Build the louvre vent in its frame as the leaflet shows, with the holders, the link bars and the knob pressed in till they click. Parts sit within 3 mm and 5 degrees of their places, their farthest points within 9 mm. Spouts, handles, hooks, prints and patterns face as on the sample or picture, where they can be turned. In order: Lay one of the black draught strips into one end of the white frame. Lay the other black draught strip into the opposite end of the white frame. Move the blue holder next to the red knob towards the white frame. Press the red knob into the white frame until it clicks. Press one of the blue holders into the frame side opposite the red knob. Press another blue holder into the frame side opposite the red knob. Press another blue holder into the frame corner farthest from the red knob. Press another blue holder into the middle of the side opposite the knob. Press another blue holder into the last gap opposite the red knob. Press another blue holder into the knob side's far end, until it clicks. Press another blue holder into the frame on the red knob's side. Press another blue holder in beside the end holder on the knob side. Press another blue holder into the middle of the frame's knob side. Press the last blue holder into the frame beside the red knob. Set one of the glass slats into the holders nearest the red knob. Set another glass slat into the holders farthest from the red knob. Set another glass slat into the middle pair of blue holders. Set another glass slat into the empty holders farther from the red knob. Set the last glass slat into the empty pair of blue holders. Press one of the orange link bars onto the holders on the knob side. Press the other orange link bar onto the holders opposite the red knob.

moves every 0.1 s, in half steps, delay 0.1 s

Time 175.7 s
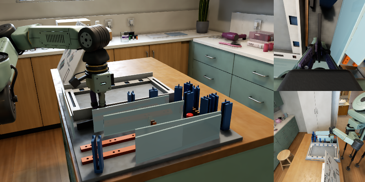C521 R470591427500600501548501412007e388536465

R500480500
R500456500
R500430500
R501414502
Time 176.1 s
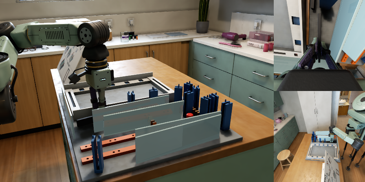C521 R470584427500600501548501412007e388532463

R503416505498498501500
R511426516498492501500e511460488
R530442543500478500500e516460489
R551456569500462500500e526464492
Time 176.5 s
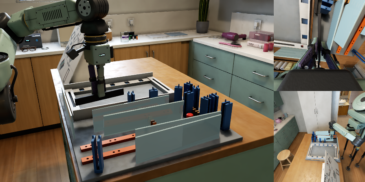C521 R472566430500600500552500415007e390524461

R565474589500452500500e538468495
R573486600502446499500
R578494607502442499500
R576500605502442499500
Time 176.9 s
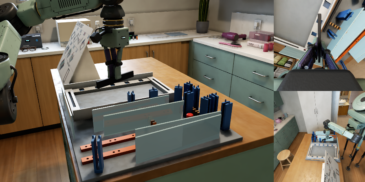C521 R486561450499600499580500440007e401519461

R576502605503442498500
R575502606504442499500
R576502608504442499500
R577504607503442498500
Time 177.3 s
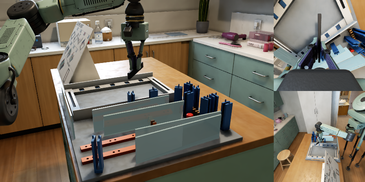C521 R503561473499600499598501479007e418518461

R577514607503442498500
R575528604502444499500
R564550587503452500500
R551568569504462499500
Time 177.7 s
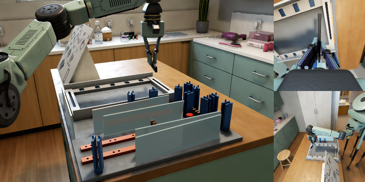C521 R519565495500600498598501521007e441525459

R533576543504476499500
R516574523502488499500
R504558509502496499500
R501540502
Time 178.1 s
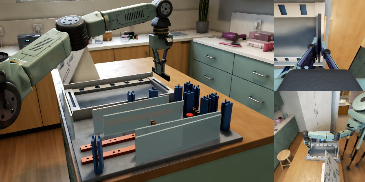C521 R525580503500600499593500536007e446532460

R500518500
hold
hold
hold
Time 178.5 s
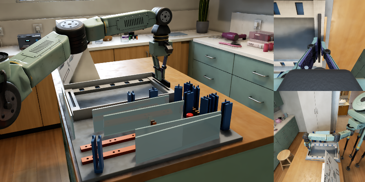C521 R525584503500600500593500536007e446533461

R499506498501500504500
R499510498500500507500
R502512499499500506500
R500512500
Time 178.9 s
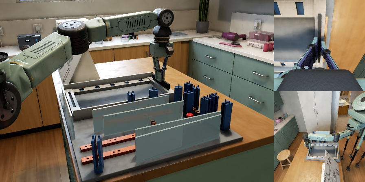C521 R525586503496600500593503536007e448534460

R500514500
R500516500
R500518500
R500522500
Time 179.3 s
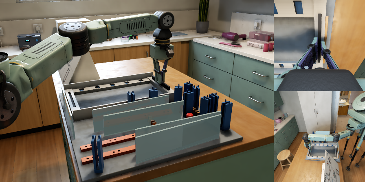C521 R525588503497600500593503536007e448535460

R500526500
R500526500
hold
R500520500
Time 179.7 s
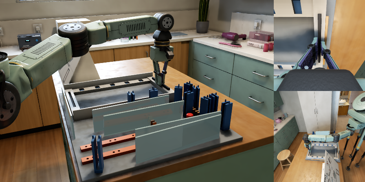C521 R525589503497600500593503536007e447536461

R500512500
R500506500
R500504500
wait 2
R500504500500500500510
hold
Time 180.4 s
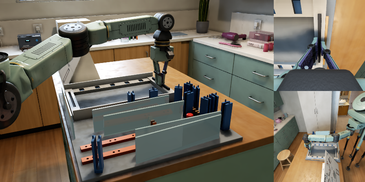C521 R525589503497600500593503536007e447536461

hold
hold
hold
hold
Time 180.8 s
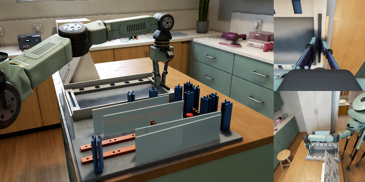C521 R525589503497600500593503536017e447536461

R500492500
R500474500
R499446496500504500503
R499420488500510500500
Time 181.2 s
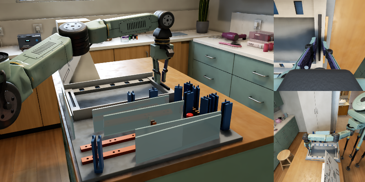C521 R525583503497600500594503535018e448533460

R498414477500520503500
R496424463500530503500
R494448453498542504495
R491466443499552506500
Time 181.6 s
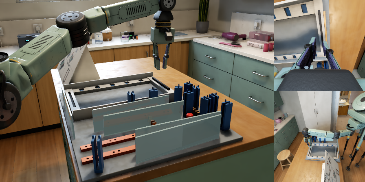C521 R524567495495600500599505513020e447525457

R492484437499556506500e473474500
R493494434499556506500e471478501
R493498434499558506500
R492502437501556504500
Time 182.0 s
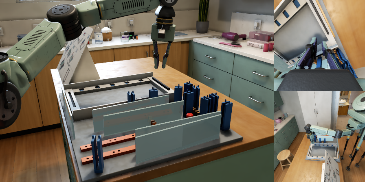C521 R522565483492600503597509476015e442521457

R493502434501558504500
R491500435502558506500
R493500434502558506500
R494502436502558503500
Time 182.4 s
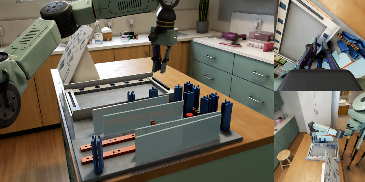C521 R520565467491599510573513433015e437519458

R494506439502556503500
R494512446502548503500
R496524456502538503500
R497536465501532502500
